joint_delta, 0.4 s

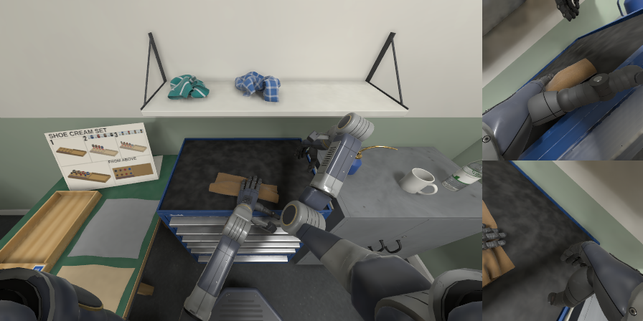R joints -8 52 35 82 -5 -107 -35, 565 -253 1073, -17 10 -98, 96 26 -14, 70, tips 15 4 124, 21 89 126, 4 89 125, -13 89 122, -27 91 109. L joints 68 -16 -96 94 -31 -37 19, 473 -53 922, 37 -12 -92, -89 23 -39, 96, tips 122 -2 33, 27 -143 98, 4 -153 102, -18 -143 99, -40 -123 85. Torso joints 687. Base. Head 0 46. Camera 113 -1 1549, 70 0 -72, 0 -100 0

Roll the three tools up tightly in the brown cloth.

R500500500499500500500500t500500500i500500500m500500500r500500500l500501500 L530499474490504502496500t500499500i500501502m500500500r500500500l500500500 B500500500
